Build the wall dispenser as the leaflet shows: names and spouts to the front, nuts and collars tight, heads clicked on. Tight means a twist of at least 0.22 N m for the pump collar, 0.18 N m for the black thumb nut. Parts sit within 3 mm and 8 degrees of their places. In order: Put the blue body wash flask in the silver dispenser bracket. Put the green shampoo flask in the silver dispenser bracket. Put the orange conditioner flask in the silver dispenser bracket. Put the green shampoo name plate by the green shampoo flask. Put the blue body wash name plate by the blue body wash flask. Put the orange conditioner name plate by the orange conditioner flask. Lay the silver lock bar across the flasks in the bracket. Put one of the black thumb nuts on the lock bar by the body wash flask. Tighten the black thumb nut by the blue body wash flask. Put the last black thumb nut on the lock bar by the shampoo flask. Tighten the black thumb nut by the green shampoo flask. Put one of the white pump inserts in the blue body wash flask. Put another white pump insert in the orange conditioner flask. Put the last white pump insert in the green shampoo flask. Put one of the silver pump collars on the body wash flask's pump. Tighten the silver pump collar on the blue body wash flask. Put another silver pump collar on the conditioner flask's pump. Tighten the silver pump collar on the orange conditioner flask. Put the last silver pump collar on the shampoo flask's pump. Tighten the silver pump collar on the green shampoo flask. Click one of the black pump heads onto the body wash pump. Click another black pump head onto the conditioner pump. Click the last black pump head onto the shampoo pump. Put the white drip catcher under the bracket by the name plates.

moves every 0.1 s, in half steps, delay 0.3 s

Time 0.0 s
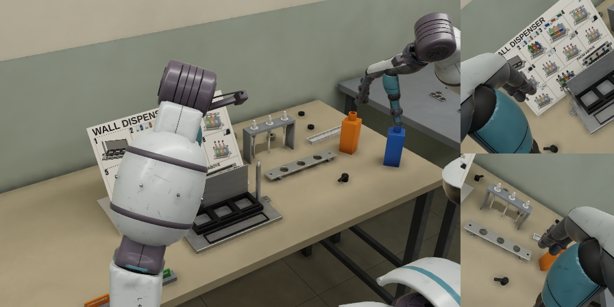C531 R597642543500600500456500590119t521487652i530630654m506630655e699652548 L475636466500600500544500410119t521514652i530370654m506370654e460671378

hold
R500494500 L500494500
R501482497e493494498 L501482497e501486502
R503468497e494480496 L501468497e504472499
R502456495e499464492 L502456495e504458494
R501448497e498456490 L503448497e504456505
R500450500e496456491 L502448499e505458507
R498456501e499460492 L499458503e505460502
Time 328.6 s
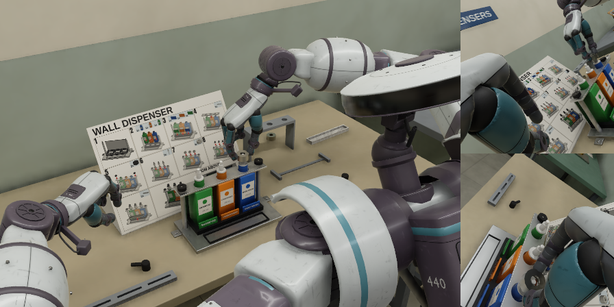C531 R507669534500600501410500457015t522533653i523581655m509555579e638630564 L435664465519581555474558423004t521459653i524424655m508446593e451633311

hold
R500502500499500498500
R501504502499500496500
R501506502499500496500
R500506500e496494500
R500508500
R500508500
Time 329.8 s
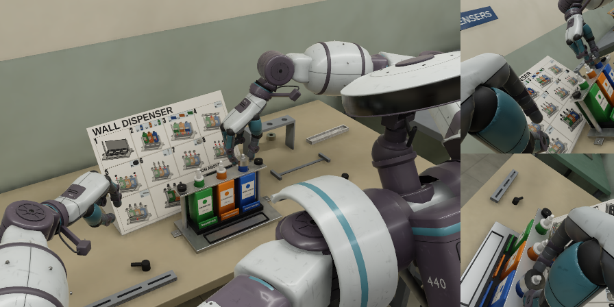C531 R507672535502600500410502457015t522533653i523581655m509555579e638630564 L435664465519581555474558423004t521459653i524424655m508446593e451633311

hold
R502502499499532498500
R503502501499564498500e528456494
R504502500501576502500
R504502499503574501500
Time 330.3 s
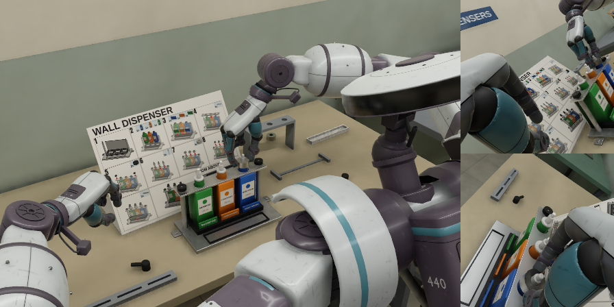C531 R507673535502600500409502460015t522533653i523581655m509555579e639629564 L435664465519581555474558423004t521459653i524424655m508446593e451633311

R502502499503574501500e495480498
R503502501503576501500
R502502499503580501500
R503502497502582499500e449468500
R503502497502588499500
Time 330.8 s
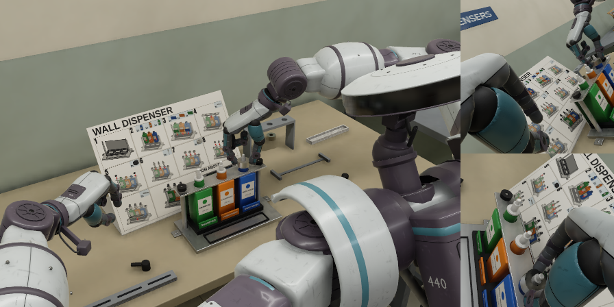C531 R508673535502600498406502533014t521533653i523581655m509555579e641621563 L435664465519581555474558423004t521459653i524424655m508446593e451633311

R503502497502596499500e409466496
R502502495501602497500e392462492
R500502496503604497500
R500504494502604495500e379442473
R497504493502606495500e380384449
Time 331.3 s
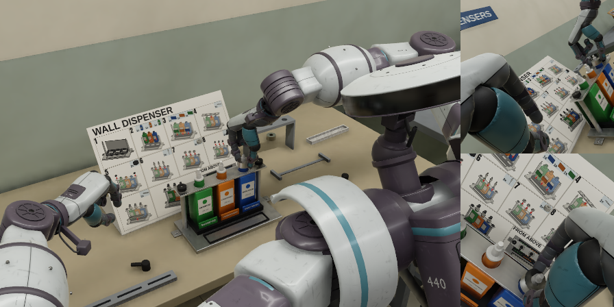C531 R509674534499600496453503588014t521534653i523581655m509555579e622613562 L435664465519581555474558423004t521459653i524424655m508446593e451633311

R497504493502608495500e386376436
R496504495502610493500e397404437
R497502497500592494500e423448454
R497502497500550496500
R497504499499516498500
